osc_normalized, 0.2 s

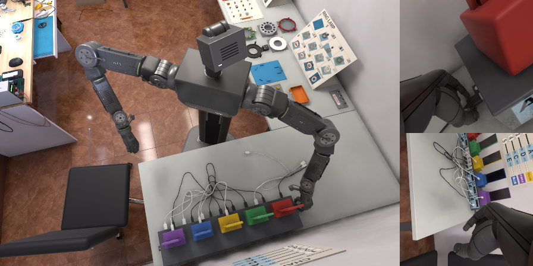R 337 -340 966, 39 -18 -90, 42 91 0, 15, tips 13 20 105, 13 59 105, 6 37 62, -8 34 55, -18 33 50. L 327 586 794, 6 -9 -99, -83 -55 0, 16, tips 13 -19 105, 13 -59 106, 6 -37 62, -8 -34 55, -18 -33 50. Base. Camera 585 119 2103, -36 -12 -93, -30 95 -1

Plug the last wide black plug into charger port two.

[-0.002, -0.001, 0.000, 0.000, 0.000, 0.000, 0.62, 0.000, 0.000, 0.000, 0.000, 0.000, 0.000, 0.000, 0.000, 0.000, 0.000, 0.000, 0.000, 0.000, 0.000, 0.000, -0.001, -0.003, -0.002, 0.000, 0.000, 0.000, 0.60, 0.000, 0.000, 0.000, 0.000, 0.000, 0.000, 0.000, 0.000, 0.000, 0.000, 0.000, 0.000, 0.000, 0.000, 0.000, 0.000, 0.000, 0.000]
